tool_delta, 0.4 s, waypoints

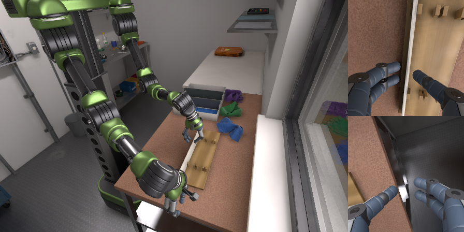R -25 626 352, 3 100 -3, -55 -1 -83, 26, tips 0 -22 146, 12 21 146, -12 21 146. L 55 665 732, -9 100 4, 92 10 -38, 20, tips 0 19 145, 12 -18 147, -12 -18 147. Base. Camera 768, -4 57 82, 100 6 0

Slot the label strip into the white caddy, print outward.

R500500500500500500501t500500501i500500501m500500501 L500503528499500500501t500500500i500501500m500501500 B500500500
